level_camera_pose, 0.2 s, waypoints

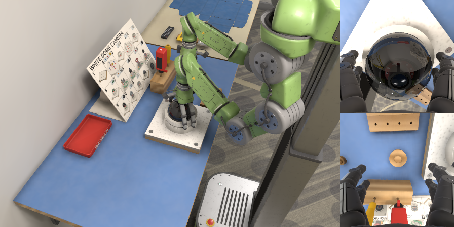R 95 912 1131, 0 100 0, -34 0 -94, 122, tips 18 -69 147, 18 69 147, -18 69 147, -18 -69 147. L 65 950 909, -3 100 0, -36 -1 93, 126, tips 19 82 142, 18 -82 142, -18 -82 142, -18 82 142. Base. Camera 1042, 1 72 69, 100 -2 0
R524728533500600500466500406122t500500500i500500500m500500500r500500500 L516737477497600500464499593126t500500500i500500500m500500500r500500500 B500500500

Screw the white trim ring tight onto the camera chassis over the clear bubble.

L516738477497600500437499577126i500499499
